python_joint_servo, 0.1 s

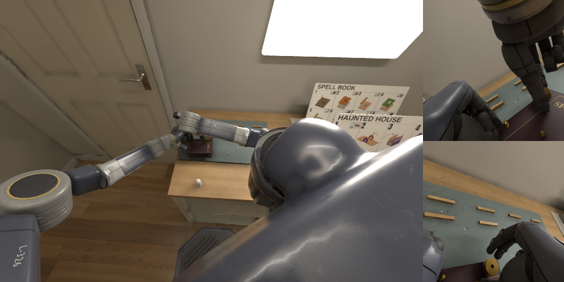R joints 59 53 -86 102 18 -114 106, 446 -338 68, 1 0 -100, 20 -98 0, 36, tips 15 21 125, 24 72 126, 6 73 126, -10 40 66, -21 39 60. L joints -15 78 -119 48 47 7 66, 515 -286 54, 1 -49 -87, -50 75 -43, 0, tips 21 -44 80, 18 -47 124, 6 -43 74, -10 -40 66, -22 -39 60. Torso joints 572. Base. Head -41 52. Camera 91 -52 627, 46 -41 -79, -66 -75 0
right.servo_j([1.027, 0.923, -1.504, 1.787, 0.308, -1.993, 1.851])
right.gripper.move(0.036)
right.move_thumb(0.015, 0.021, 0.125)
right.move_index(0.024, 0.072, 0.126)
right.move_middle(0.006, 0.073, 0.126)
right.move_ring(-0.010, 0.040, 0.066)
right.move_little(-0.021, 0.039, 0.060)
left.servo_j([-0.268, 1.353, -2.085, 0.837, 0.824, 0.117, 1.151])
left.gripper.move(0.000)
left.move_thumb(0.021, -0.044, 0.080)
left.move_index(0.018, -0.047, 0.124)
left.move_middle(0.006, -0.043, 0.074)
left.move_ring(-0.010, -0.040, 0.066)
left.move_little(-0.022, -0.039, 0.060)
torso.move(0.572)
base.move(0.000, 0.000, 0.000)
head.move(-0.720, 0.902)

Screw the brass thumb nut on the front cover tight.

right.servo_j([1.210, 0.986, -1.651, 1.915, 0.340, -1.742, 1.597])
right.move_middle(0.007, 0.073, 0.126)
left.servo_j([-0.269, 1.351, -2.084, 0.835, 0.824, 0.117, 1.150])
left.move_index(0.017, -0.048, 0.124)
left.move_little(-0.022, -0.039, 0.061)
head.move(-0.719, 0.902)
